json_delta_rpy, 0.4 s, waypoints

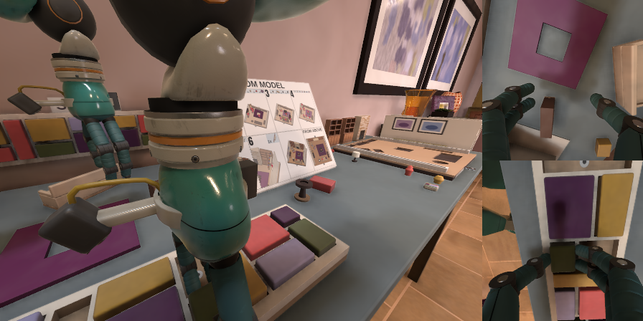R 312 -3 45, 0 0 -100, 92 40 0, 30, tips 0 -24 145, 12 24 146, -12 24 146. L 538 193 106, 1 -1 -100, 71 70 1, 78, tips 0 48 145, 12 -47 147, -12 -47 146. Base. Camera 197 -14 226, 93 -14 -33, -15 -99 0

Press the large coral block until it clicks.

{"right": {"position": {"x": -0.5, "y": 0.0, "z": -0.3}, "rotation": {"roll": 0.5, "pitch": -0.5, "yaw": 0.5}, "grip": 0.13, "thumb": {"thumb_x": 0.0, "thumb_y": 12.0, "thumb_z": -3.7}, "index": {"index_x": 0.0, "index_y": -10.2, "index_z": -2.7}, "middle": {"middle_x": 0.0, "middle_y": -10.9, "middle_z": -2.7}}, "left": {"position": {"x": 0.0, "y": 0.0, "z": -0.1}, "thumb": {"thumb_x": 0.0, "thumb_y": -0.2, "thumb_z": 0.2}, "index": {"index_x": 0.0, "index_y": 0.4, "index_z": 0.3}, "middle": {"middle_x": 0.0, "middle_y": 0.6, "middle_z": 0.2}}, "base": {"forward": -0.3, "left": -0.2, "turn_left": 0.0}}
